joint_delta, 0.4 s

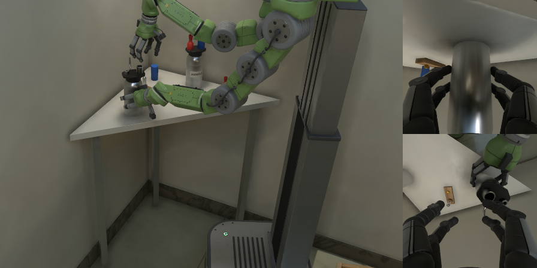R joints 11 -7 65 61 121 143 60, 537 -303 1063, 14 -8 -99, 63 78 3, 70, tips 18 -55 147, 18 31 147, -18 32 147, -18 -32 147. L joints -36 28 -9 59 45 -30 -127, 572 -248 885, 49 -69 -53, 82 58 0, 67, tips 18 43 146, 18 -40 147, -18 -40 147, -18 43 147. Torso joints 832. Base. Camera 359 1517 1942, -3 -82 -57, -100 0 6

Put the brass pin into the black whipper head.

R524396496549569296127478t500509499i500489499m500489499r500510499 L501500500500504501495485t500482497i501530494m501530493r501467493 B500500500
